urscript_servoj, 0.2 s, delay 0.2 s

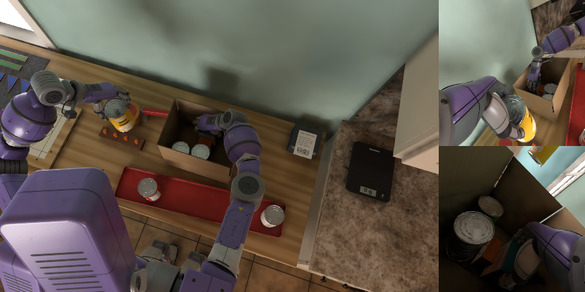R joints 81 10 -94 38 122 -54 -82, 564 -4 102, 11 0 -99, -2 100 0, 77, tips 16 4 124, 21 96 126, 4 96 125, -13 89 122. L joints 61 62 -26 107 87 -85 5, 436 260 369, -9 -13 -99, -85 53 0, 65, tips 15 -7 124, 21 -86 125, 4 -88 126, -12 -82 121. Torso joints 534. Base. Camera 132 -187 1219, 33 10 -94, 31 -95 1
servoj([1.4140, 0.1696, -1.6422, 0.6545, 2.1295, -0.9396, -1.4281]) # right
rq_move(51) # right
set_thumb([0.016, 0.004, 0.124]) # right
set_index([0.021, 0.096, 0.126]) # right
set_middle([0.004, 0.096, 0.125]) # right
set_ring([-0.013, 0.089, 0.122]) # right
servoj([1.0563, 1.0826, -0.4503, 1.8736, 1.5245, -1.4854, 0.0950]) # left
rq_move(83) # left
set_thumb([0.015, -0.007, 0.124]) # left
set_index([0.021, -0.086, 0.125]) # left
set_middle([0.004, -0.088, 0.126]) # left
set_ring([-0.012, -0.082, 0.121]) # left
set_torso([0.534])
set_base([0.000, 0.000, 0.0000])

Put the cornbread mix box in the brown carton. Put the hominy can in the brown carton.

servoj([1.4136, 0.1706, -1.6427, 0.6563, 2.1291, -0.9388, -1.4274]) # right
rq_move(31) # right
set_thumb([0.015, -0.003, 0.124]) # right
set_index([0.021, 0.097, 0.126]) # right
set_middle([0.004, 0.097, 0.126]) # right
set_ring([-0.013, 0.097, 0.122]) # right
servoj([1.0598, 1.0822, -0.4501, 1.8740, 1.5251, -1.4884, 0.0965]) # left
rq_move(123) # left
set_thumb([0.016, -0.048, 0.115]) # left
set_index([0.020, -0.063, 0.123]) # left
set_middle([0.005, -0.072, 0.123]) # left
set_ring([-0.012, -0.077, 0.121]) # left
